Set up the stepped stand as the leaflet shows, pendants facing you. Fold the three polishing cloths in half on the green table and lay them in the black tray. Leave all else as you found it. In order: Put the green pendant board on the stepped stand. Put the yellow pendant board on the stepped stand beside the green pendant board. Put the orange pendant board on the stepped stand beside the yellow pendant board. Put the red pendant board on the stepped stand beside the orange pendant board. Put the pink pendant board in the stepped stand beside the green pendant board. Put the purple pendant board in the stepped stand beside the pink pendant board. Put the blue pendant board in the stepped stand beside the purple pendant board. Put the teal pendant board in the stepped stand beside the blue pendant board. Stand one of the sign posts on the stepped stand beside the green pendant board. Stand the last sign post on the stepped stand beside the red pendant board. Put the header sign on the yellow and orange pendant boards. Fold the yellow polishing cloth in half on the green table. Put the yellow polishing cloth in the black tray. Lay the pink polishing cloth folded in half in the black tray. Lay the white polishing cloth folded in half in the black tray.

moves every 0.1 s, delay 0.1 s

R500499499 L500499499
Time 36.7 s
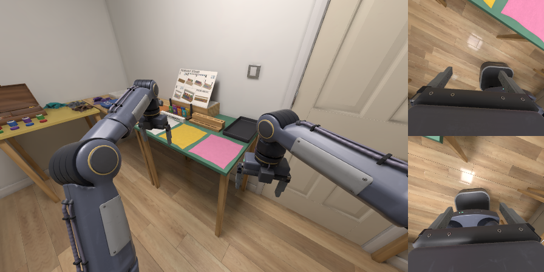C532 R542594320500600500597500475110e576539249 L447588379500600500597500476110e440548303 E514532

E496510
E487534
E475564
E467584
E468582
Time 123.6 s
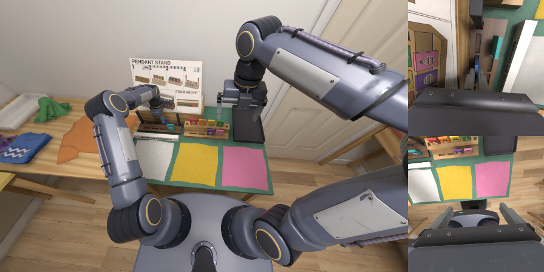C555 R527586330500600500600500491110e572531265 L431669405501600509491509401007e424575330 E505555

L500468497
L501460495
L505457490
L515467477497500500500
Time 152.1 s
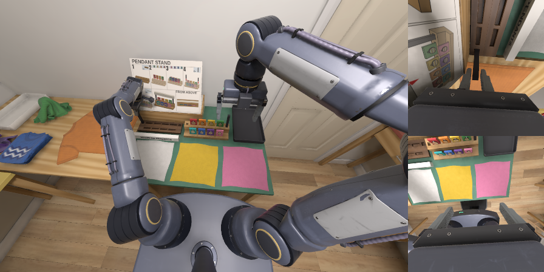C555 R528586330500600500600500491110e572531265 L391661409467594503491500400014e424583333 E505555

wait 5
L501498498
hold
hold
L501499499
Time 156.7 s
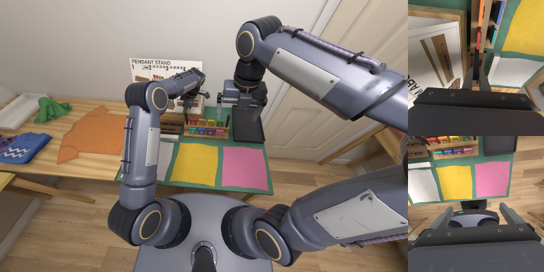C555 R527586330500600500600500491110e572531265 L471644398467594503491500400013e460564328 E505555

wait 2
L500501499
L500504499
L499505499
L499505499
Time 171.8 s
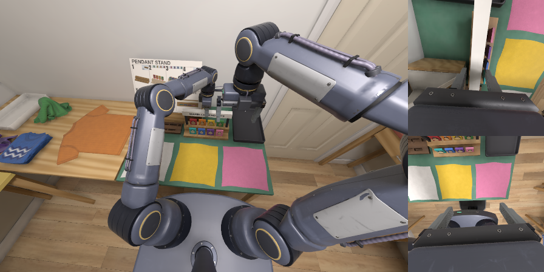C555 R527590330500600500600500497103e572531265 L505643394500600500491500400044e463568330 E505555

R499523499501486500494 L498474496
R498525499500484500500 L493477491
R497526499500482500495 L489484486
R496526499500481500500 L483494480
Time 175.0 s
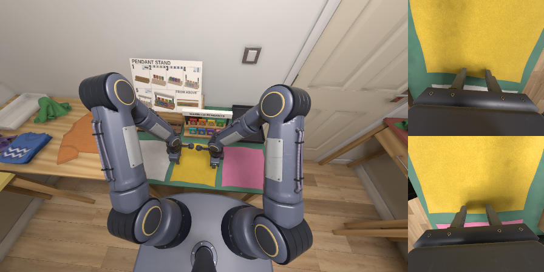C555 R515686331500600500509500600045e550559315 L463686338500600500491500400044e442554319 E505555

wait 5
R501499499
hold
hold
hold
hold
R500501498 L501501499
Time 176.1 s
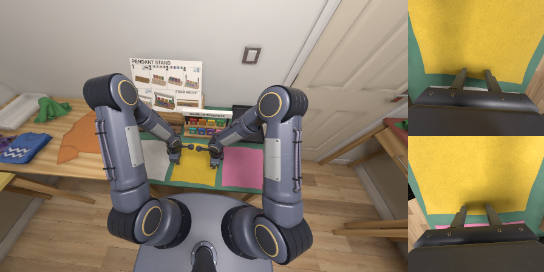C555 R515687332500600500509500600045e549559316 L462687338500600500491500400044e443555321 E505555

R500502498 L501502499
R501502499 L500502499
R501502500 L500502499
R500502500 L500502499
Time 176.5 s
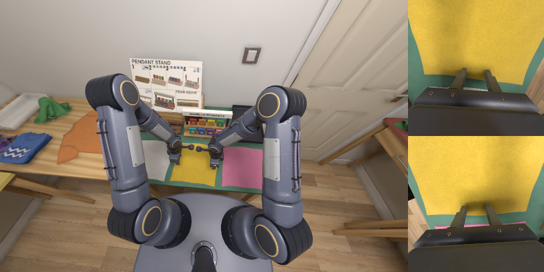C555 R515688331500600500509500600045e549560316 L463688338500600500491500400044e444555321 E505555

R500502499 L500502500
R500502499
R500502499500500500497
R500503499500500500496
R500502499500500500509
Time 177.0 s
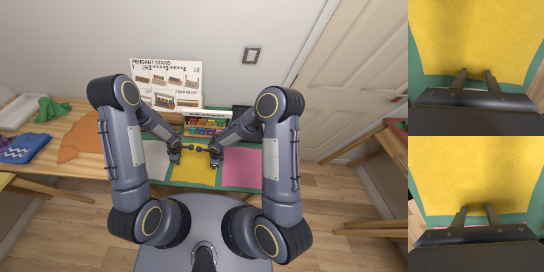C555 R515688332500600500509500600045e548561317 L462688339500600500491500400044e444556322 E505555

hold
R501502499500500500496 L500501499500500500493
hold
hold
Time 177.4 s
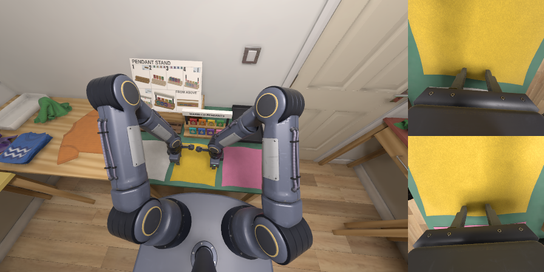C555 R515688332500600500509500600043e548561317 L462688339500600500491500400044e444556322 E505555

R501501499500500500494
L500502499
hold
R500502499500500500494 L500501499500501500494
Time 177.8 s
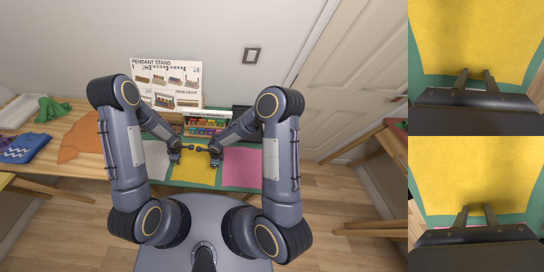C555 R515688332500600500509500600038e548560317 L462688339500600500491500400037e444555322 E505555

hold
hold
hold
R500501499500500500493 L501502499500500500494
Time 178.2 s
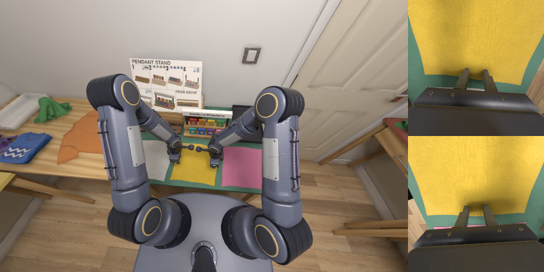C555 R515688332500600500509500600032e548561317 L462688339500600500490500400032e444555322 E505555

hold
R501502499
L500501499
R501502499500500501494 L500501499500500500494
hold
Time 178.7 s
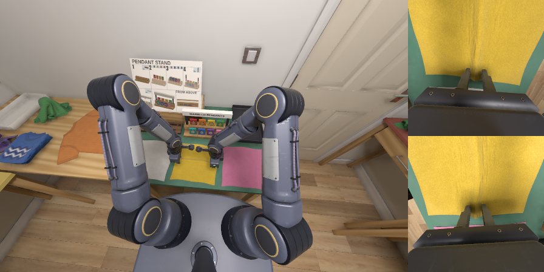C555 R515688332500600500509500600026e548561317 L463688339500600500490500400027e444555322 E505555

R501502499500500500500 L501502499
hold
R501501499500500500494 L501502499500500499493
R501502499 L501501499
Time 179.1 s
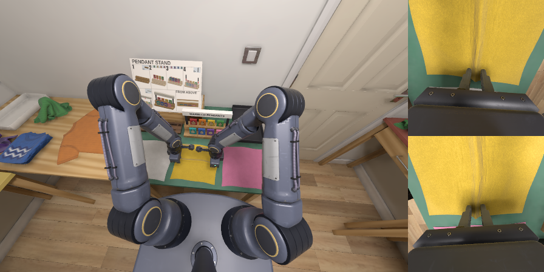C555 R515688332500600500509500600021e548561317 L462688339499600500491500400021e444555322 E505555

hold
L500502499
R500502498500500500494 L500502499500500500495
hold
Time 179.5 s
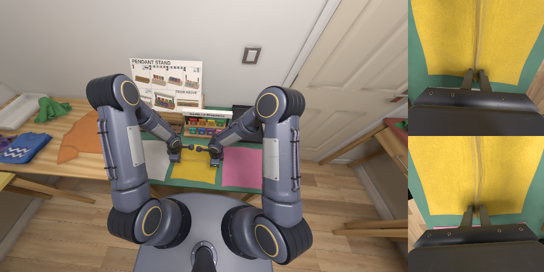C555 R515688332500600500509500600015e548561317 L463688339500600500491500400015e444556322 E505555

L500501499
hold
R501502499500500500497 L500502499500500500497
hold
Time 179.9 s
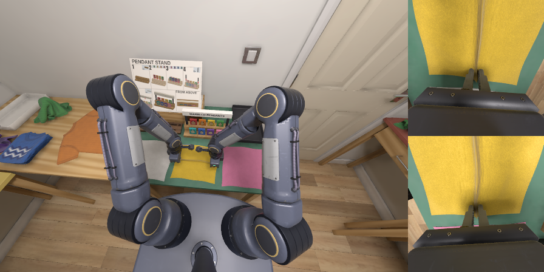C555 R515688332500600500509500600005e548560317 L463688339500600500491500400006e444556322 E505555

R501501499500500500503
R501502499
R501502499500501500495 L500501499500500500495
hold
R501502499500500500500 L500502498
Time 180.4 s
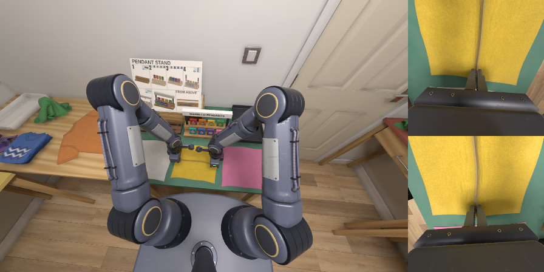C555 R515688332500600500509500600005e548560317 L463688339500600500491500400002e444556322 E505555

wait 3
L500501498
hold
hold
R501498500 L500498499
R501494501 L500494499
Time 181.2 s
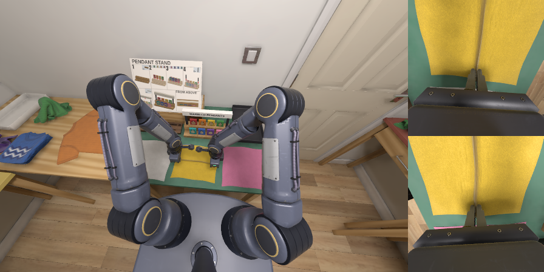C555 R515688332500600500509500600002e548560317 L463688339500600500491500400002e444555322 E505555

R501489501 L500488501
R501484502 L501484502
R500480503 L501480504
R501478506 L501478506
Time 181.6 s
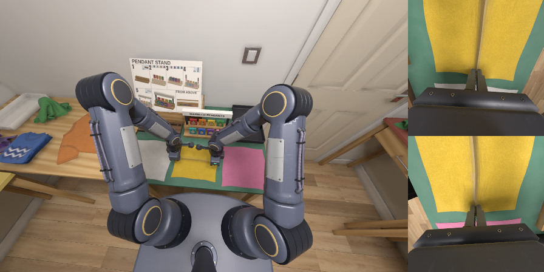C555 R515683333500600500509500600002e551558315 L463683339500600500491500400002e441553319 E505555

R501478509 L501478509
R502480513 L501480511
R502482516 L501482514
R502483517 L502483516
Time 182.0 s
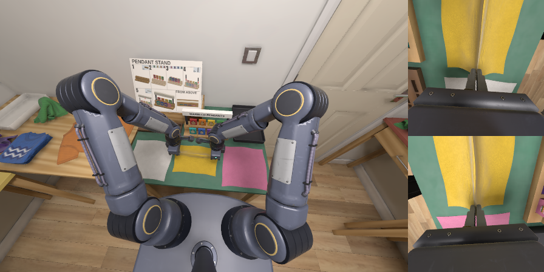C555 R515675337500600500509500600002e556555312 L463675344500600500491500400002e437549314 E505555

R502483518 L502484516
R502484519 L502484516
R502484518 L502484516
R502484518 L502484516
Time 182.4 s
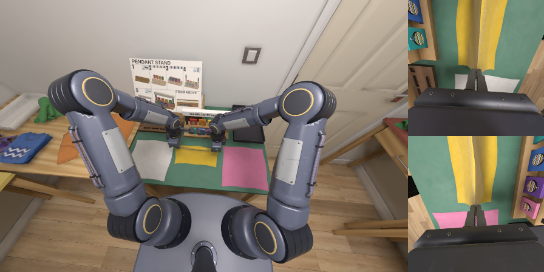C555 R516668345500600500509500600002e560554311 L464668351500600500491500400002e434548312 E505555

R502485518 L502484516
R502486517 L502485515
R502487515 L501487514
R501488512 L501489511
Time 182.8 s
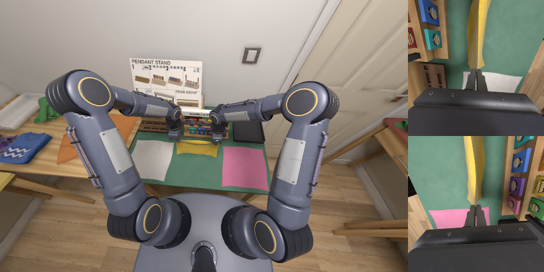C555 R517662353500600500509500600002e562554311 L464662358500600500491500400002e434548311 E505555

R501491509 L501491508
R501494506 L501494505
hold
R500499500 L500499500
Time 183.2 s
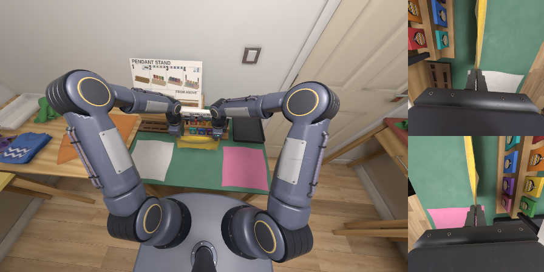C555 R517659356500600500509500600002e562555311 L465659361500600500491500400002e434548311 E505555

hold
R500499499
hold
hold
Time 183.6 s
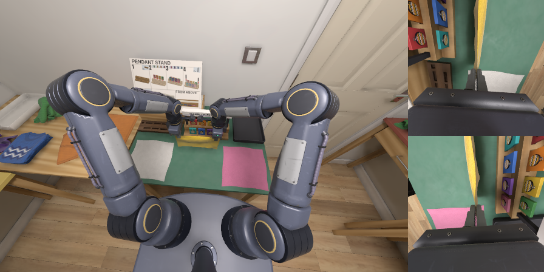C555 R517659356500600500509500600002e562555311 L465659361500600500491500400002e434548311 E505555

hold
hold
hold
hold
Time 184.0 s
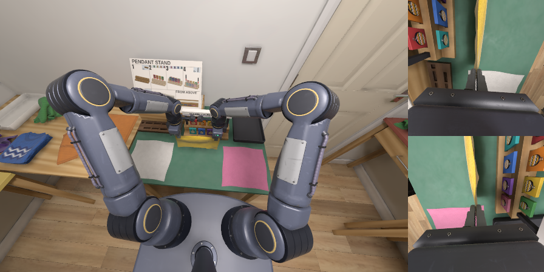C555 R517659356500600500509500600002e562555311 L465659361500600500491500400002e434548311 E505555

hold
hold
hold
hold
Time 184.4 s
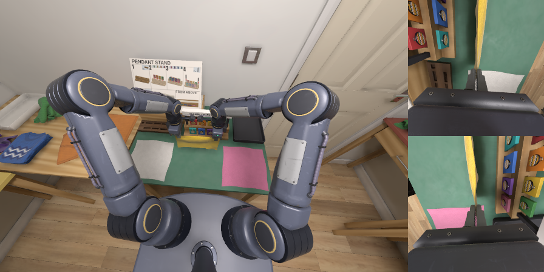C555 R517659356500600500509500600002e562555311 L465659361500600500491500400002e434548311 E505555

Le506498500
Le510497499
Le512496499
R500501497501500500500 L500500497501501500500
